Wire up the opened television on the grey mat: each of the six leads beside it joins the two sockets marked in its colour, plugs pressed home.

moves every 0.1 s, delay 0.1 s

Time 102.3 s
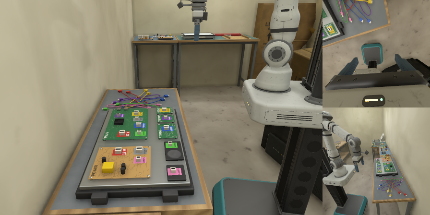C525 R543544550499600500518500598110e620452509

hold
B500500502
B501500506
B503500513
B504500522
B505500531
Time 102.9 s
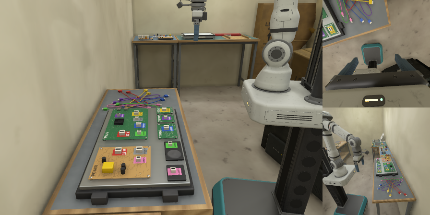C525 R542544549499600500517500599110e619452509

R500500499 B506500540
B507501548
B508501555
B509501563
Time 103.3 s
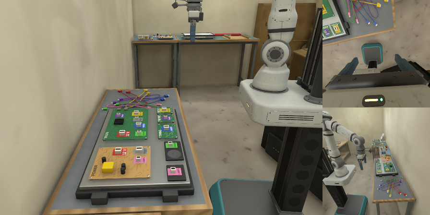C525 R535544541499600500508500600110e616452508

B511502570
R500500499 B512502577
B513502583
R500500500 B513503588
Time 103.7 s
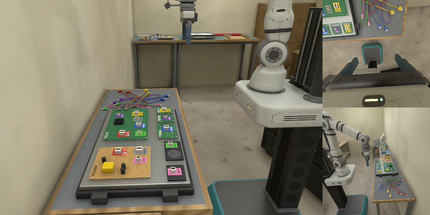C525 R526544525499600500493500600110e611452505

B515504594
R499500498 B515504597
B515504601
B516506605
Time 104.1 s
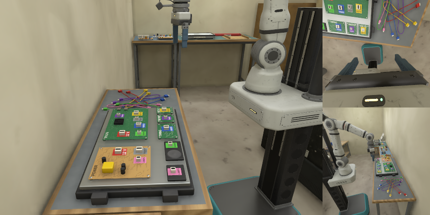C525 R518544502499600500473500596110e606452500

B518508604
B516506602
B515507604
B518511599
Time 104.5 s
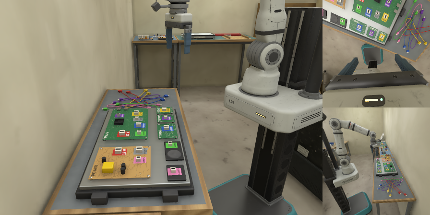C525 R515544472499600500448500585110e600452493

B518512593
B515507591
B518512591
B520516583
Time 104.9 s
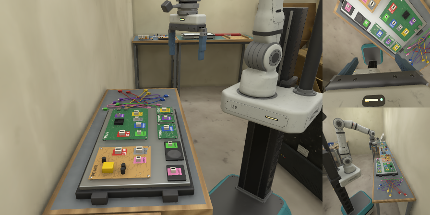C525 R521543442499600499426500567110e596452485

B518510577
B518510579
B520516572
B516512571
